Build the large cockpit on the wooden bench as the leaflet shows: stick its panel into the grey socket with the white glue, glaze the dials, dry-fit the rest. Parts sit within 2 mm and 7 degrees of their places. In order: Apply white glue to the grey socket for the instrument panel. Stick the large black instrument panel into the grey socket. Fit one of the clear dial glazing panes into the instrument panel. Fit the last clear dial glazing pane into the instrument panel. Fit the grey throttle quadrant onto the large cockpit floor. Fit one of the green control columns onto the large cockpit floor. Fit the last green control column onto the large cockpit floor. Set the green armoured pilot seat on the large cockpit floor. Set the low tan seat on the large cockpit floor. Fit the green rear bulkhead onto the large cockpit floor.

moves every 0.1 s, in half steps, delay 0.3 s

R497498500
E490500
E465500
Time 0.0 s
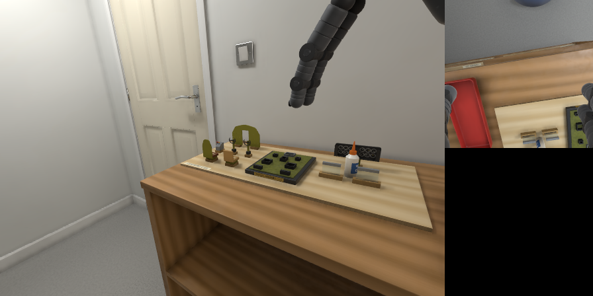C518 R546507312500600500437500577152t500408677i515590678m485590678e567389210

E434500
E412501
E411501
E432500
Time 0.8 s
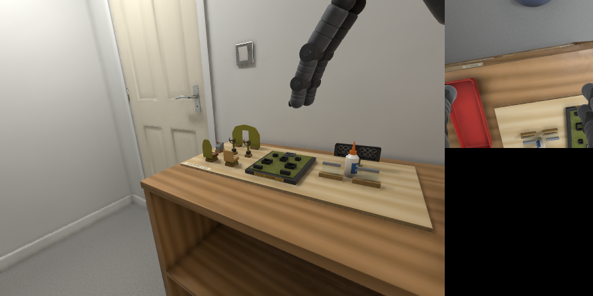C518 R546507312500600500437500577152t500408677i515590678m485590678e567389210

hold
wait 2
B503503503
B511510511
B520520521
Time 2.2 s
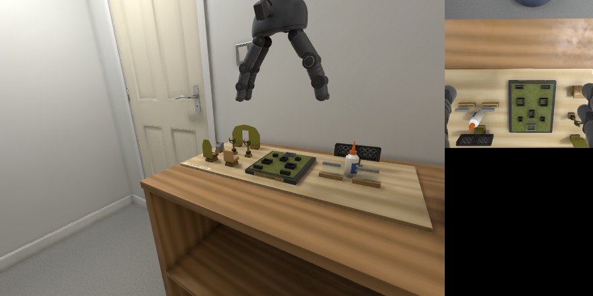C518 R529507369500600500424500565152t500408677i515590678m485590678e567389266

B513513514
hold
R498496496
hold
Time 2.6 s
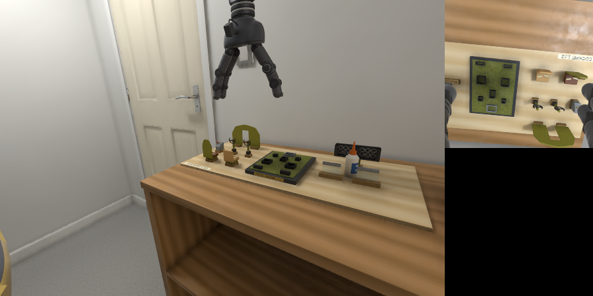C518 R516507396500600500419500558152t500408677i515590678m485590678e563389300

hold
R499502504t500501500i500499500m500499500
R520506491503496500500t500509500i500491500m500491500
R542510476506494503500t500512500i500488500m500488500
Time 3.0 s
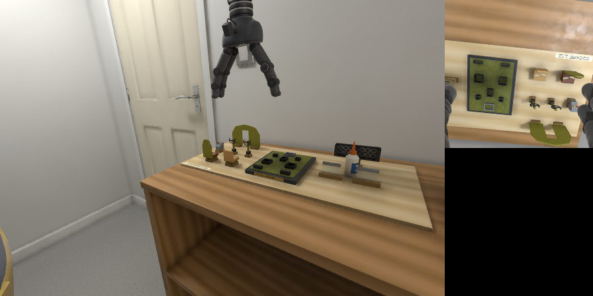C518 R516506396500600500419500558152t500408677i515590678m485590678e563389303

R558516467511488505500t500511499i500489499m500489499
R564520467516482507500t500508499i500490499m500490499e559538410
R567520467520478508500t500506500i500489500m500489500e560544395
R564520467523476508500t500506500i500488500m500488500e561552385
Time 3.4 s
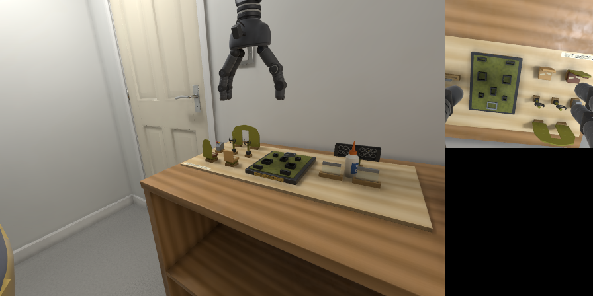C518 R524509393498600504416496554135t500420677i515578678m485578678e570393294

R564520467527472506500t500506500i500488500m500488500e561564373
R565520465530470506500t500507500i500488500m500488500e556572367
R567522464533470506500t500508500i500488500m500488500e551580358
R568520465534470505500t500509500i500488500m500488500
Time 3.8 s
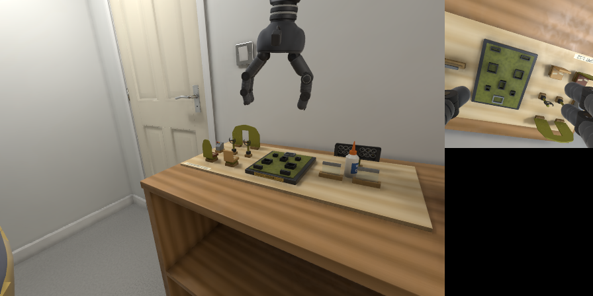C518 R536513387492598517409485539116t500427677i515566678m485566678e579400277

R567522464537468502500t500509500i500488500m500488500
R567522464538468500500t500509500i500488500m500488500
R567522464540470499500t500509500i500488500m500488500
R567522467538472497500t500510500i500489500m500489500
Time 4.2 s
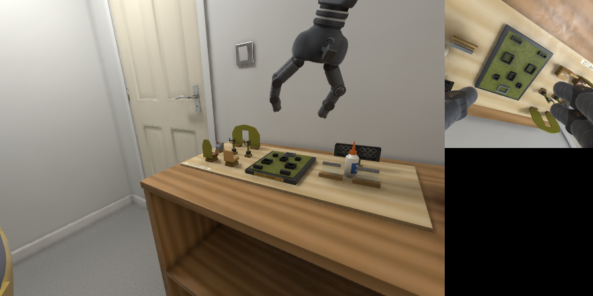C518 R553519379481590539403476508088t500438677i515549678m485549678e590420241

R565524465539474496500t500510500i500495500m500495500e495602383
R565524465538476495500t500512500i500496500m500496500
R568522465538478495500t500512500
R567522467535480495500t500501500i500499500m500499500
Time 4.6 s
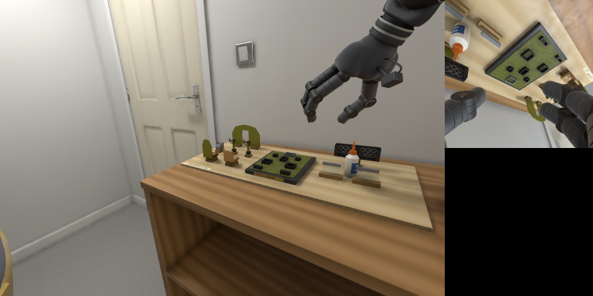C518 R567524372472577557404479481064t500450677i515537678m485537678e591440215

R565526468532484495500t500506499i500493499m500493499
R564528470528486493500t500504500i500499500m500499500
R557536474525488494500t500508499i500495499m500495499
R548542484521492495500t500516497i500490498m500490498
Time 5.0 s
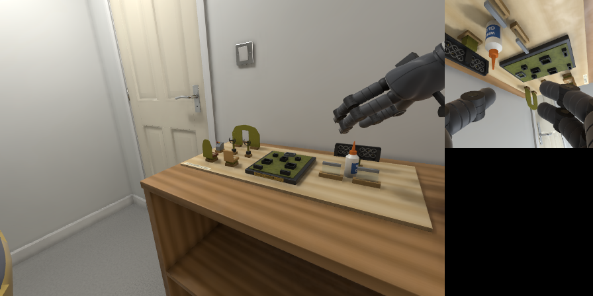C518 R579529366466564569407489464055t500458677i515535678m485535678e589451202

R528546496511496497500t500501500i500502500m500502500
R511540505504500498500
R500524506
hold
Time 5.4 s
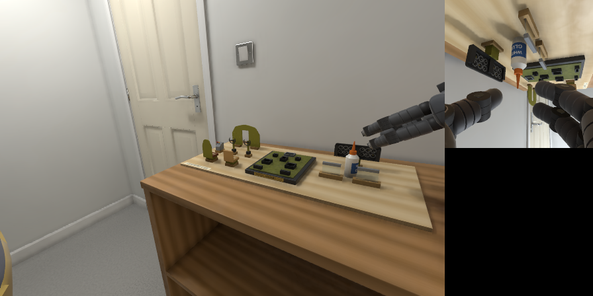C518 R591537362462554575410499456034t500471675i515527677m485527677e587458195

hold
hold
hold
hold
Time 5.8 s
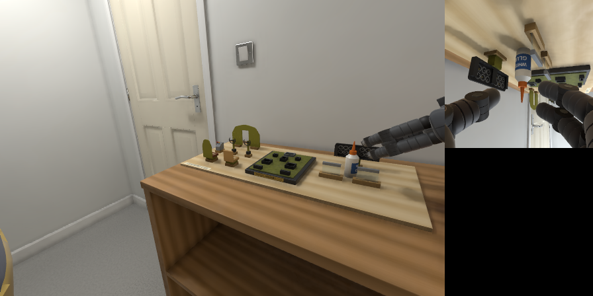C518 R592542363463553576410500456046t500465676i515534678m485534678e587459197

R496496502
R494494503
R494494503
hold
hold
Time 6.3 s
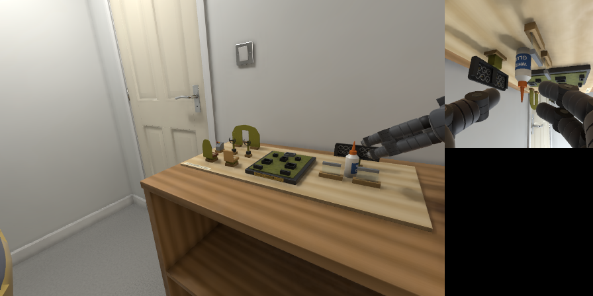C518 R592542363463553576410500456047t500465676i515534678m485534678e587459197

R484510518t500503500i500498500m500498500
R470524535501498499500
R467536541t500512497i500491498m500491498
R476542532t500501500i500499500m500499500
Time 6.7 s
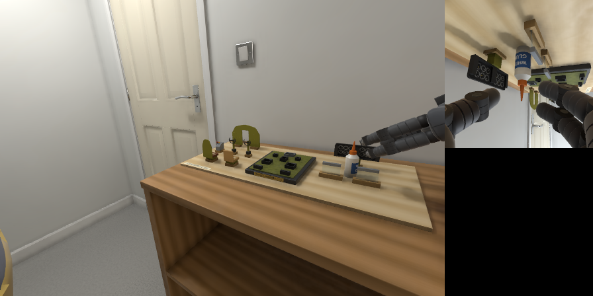C518 R592541364463553576410500456047t500465676i515534678m485534678e588459199

R482536522t500510498i500492499m500492499
R488528513t500496502i500501502m500501502
R490524510
R492522509i500503501m500503501
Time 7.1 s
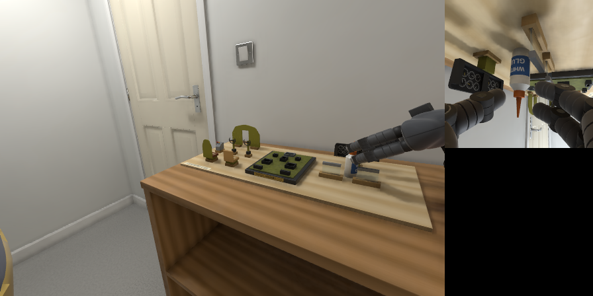C518 R586550371462553576411500455035t500471675i515529677m485529677e591460207

R495514506
R497502503
hold
hold
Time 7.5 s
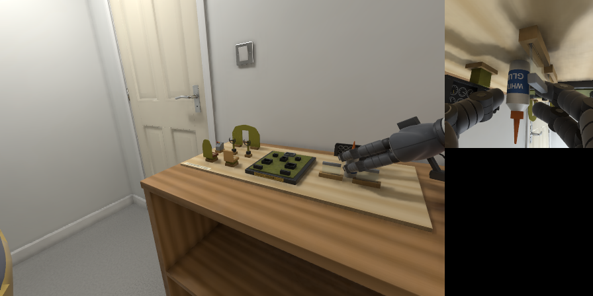C518 R585555373462553576411500455037t500469677i515529678m485529678e592461210

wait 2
Rt500506500i500495500m500495500
hold
Rt500506500i500495500m500495500
Rt500506500i500495500m500495500
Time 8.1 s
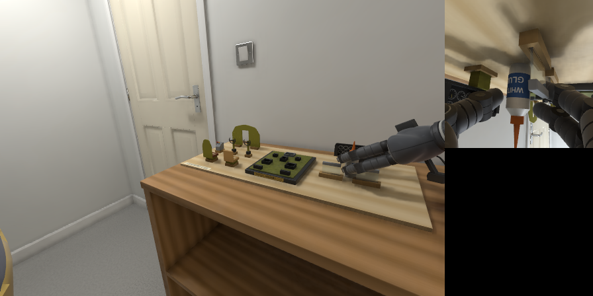C518 R585556374462553576411500455036t500470677i515529678m485529678e592461211

Rt500506500i500495500m500495500
Rt500500499i500499500m500495500
Rt500504498i500497499m500498499
Rt500507497i500495498m500497498
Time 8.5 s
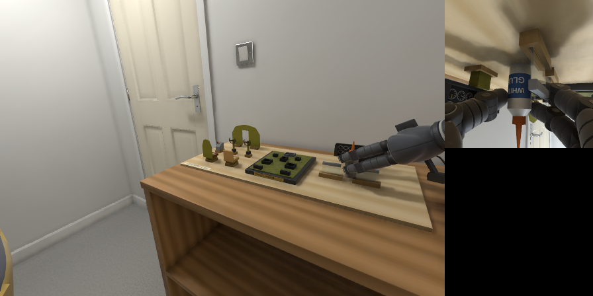C518 R585556374462553576411500455026t500476677i515524679m485524678e592461211

R499490499t500508497m500497498
R498480496t500507498
R496464499499506507500m500496499
R490448505494514519500
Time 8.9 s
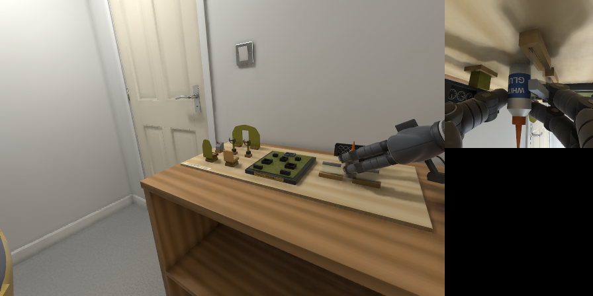C518 R585555374462553576411500455025t500476676i515524678m485523678e592461210

R482444516490524531500
R473454529486534544500
R466470536486540553500e503504508
R464480538486540556500
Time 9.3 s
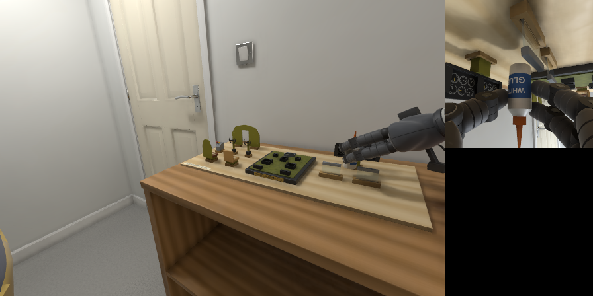C518 R583546375463552578407487465024t500476676i515524678m485523678e591460207

R467486535486538556500
R469490534486538558500
R471490531486538558500
R471494531489536558500
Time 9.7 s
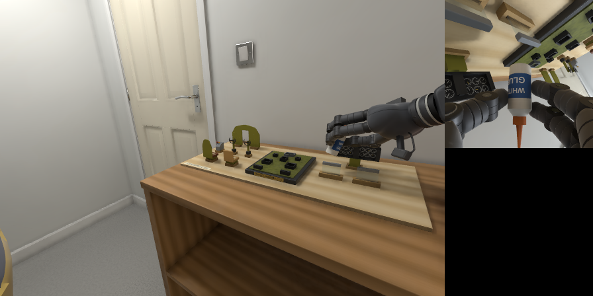C518 R578542382467547582412453491024t500476676i515524678m485523678e592461209

R471492531491536560500e506512520
R473494529489534561500e505512521
R473494529491532560500
R471496528492532561500
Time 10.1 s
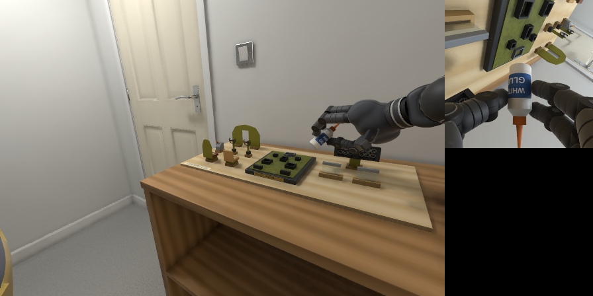C518 R571541390471540587447418520024t500476676i515524678m485523678e593464214

R473494529492532561500
R473494529491530563500
R471494531494528562500e505518527
R471496531495528564500
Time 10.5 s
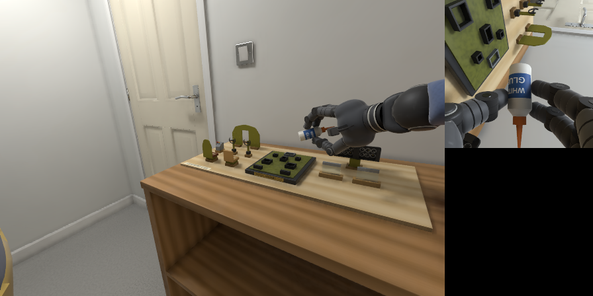C518 R567540396475535590488406533024t500476676i515524678m485523678e594467217

R470494532495528564500
R470496532496526565500
R467496535498524567500
R466502539498524567500e504528539
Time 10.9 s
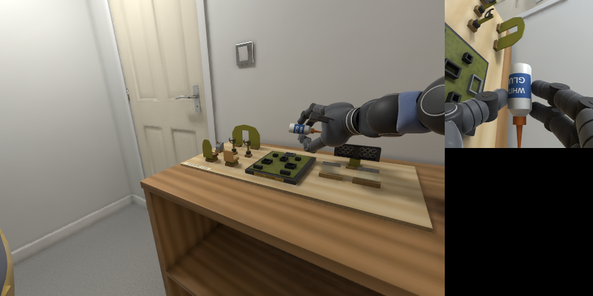C518 R561540404480528594544417534024t500476676i515524678m485523678e595473224

R463508542496522565500
R460518545498520564500
R464530538500516552500
R475538526501510531500
